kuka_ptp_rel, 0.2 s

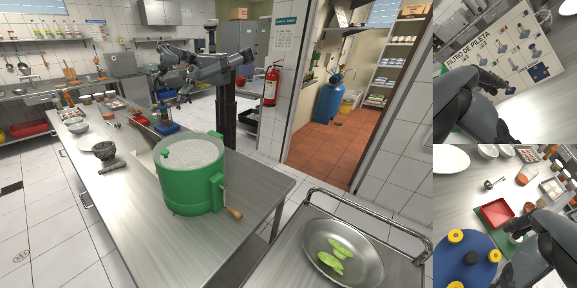R joints 108 44 -91 103 95 -98 145, 557 -36 324, -6 17 -98, 38 -91 -18, 96, tips 17 -13 122, 29 106 123, 6 107 125, -13 40 67. L joints 87 89 -96 132 53 -61 86, 554 231 265, -1 0 -100, -98 -18 1, 96, tips 17 13 122, 29 -106 123, 6 -107 125, -13 -40 67. Torso joints 789. Base. Camera 1233 1224 656, -60 -61 -51, -70 71 -3

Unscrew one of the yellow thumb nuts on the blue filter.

R: PTP_REL {A1 -0.96, A2 -1.32, A3 -0.11, A4 -1.29, A5 -0.22, A6 -5.14, A7 4.63}
L: PTP_REL {A1 -0.07, A2 -0.05, A3 -0.05, A4 -0.04, A5 -0.11, A6 0.05, A7 0.06}
